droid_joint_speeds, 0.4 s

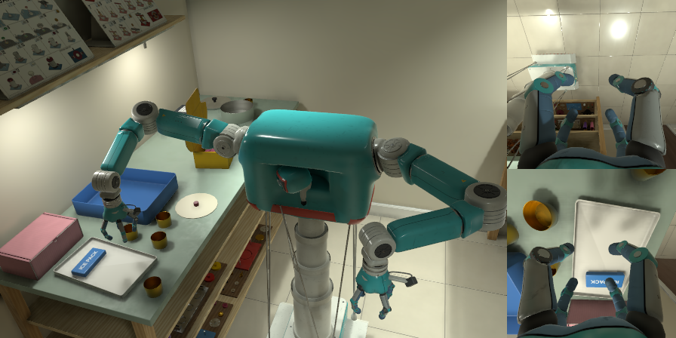R joints 1 106 -19 100 103 -69 48, 327 -588 139, 0 0 -100, 74 -68 0, 68, tips 0 -41 123, 40 0 123, 0 40 123, -40 0 123. L joints 75 67 -70 111 -88 86 104, 432 268 171, -1 0 -100, 72 69 0, 68, tips 0 41 123, 41 0 123, 0 -40 123, -40 0 123. Torso joints 459. Base. Camera 1254 320 1084, -79 -33 -52, -34 94 -8

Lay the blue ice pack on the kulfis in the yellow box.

[0.43, -0.48, -0.09, -0.76, -0.29, -0.45, -0.49, 0.46, 0.000, 0.000, 0.000, 0.000, 0.000, 0.000, 0.000, 0.000, 0.000, 0.000, 0.000, 0.000, 0.00, 0.00, 0.00, 0.00, 0.00, 0.00, 0.00, 0.46, 0.000, 0.000, 0.000, 0.000, 0.000, 0.000, 0.000, 0.000, 0.000, 0.000, 0.000, 0.000, 0.000, 0.000, 0.000, 0.000]
